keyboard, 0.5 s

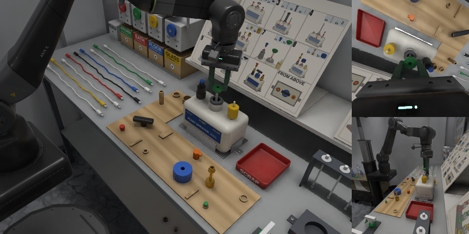R 140 522 775, 0 100 -1, -94 0 33, 34. Base. Camera 1510, 1 65 76, 100 -1 0

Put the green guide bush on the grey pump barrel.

> d1 f32 x6
